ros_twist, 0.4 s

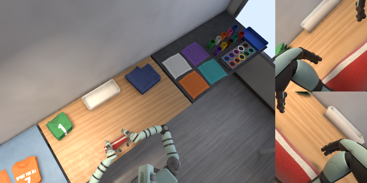R 602 -75 850, 0 10 -99, 100 3 0, 81, tips 13 -11 103, 18 89 104, 3 89 106. L 607 92 852, 0 -10 -100, -100 8 -1, 81, tips 13 11 103, 18 -86 105, 3 -89 106. Base. Camera 329 121 2662, 28 -28 -92, -62 -79 5

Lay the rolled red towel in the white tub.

right_twist: {linear: {x: -0.029, y: 0.006, z: -0.022}, angular: {x: -0.02, y: -0.22, z: -0.04}}
right_gripper: {position: 0.081}
right_thumb: {thumb_x: 0.000, thumb_y: 0.000, thumb_z: 0.000}
right_index: {index_x: 0.000, index_y: 0.000, index_z: 0.000}
right_middle: {middle_x: 0.000, middle_y: 0.000, middle_z: 0.000}
left_twist: {linear: {x: -0.031, y: -0.002, z: -0.024}, angular: {x: -0.02, y: -0.19, z: 0.02}}
left_gripper: {position: 0.081}
left_thumb: {thumb_x: 0.000, thumb_y: 0.000, thumb_z: 0.000}
left_index: {index_x: 0.000, index_y: 0.000, index_z: 0.000}
left_middle: {middle_x: 0.000, middle_y: 0.000, middle_z: 0.000}
cmd_vel: {linear: {x: 0.000, y: 0.000}, angular: {z: 0.000}}
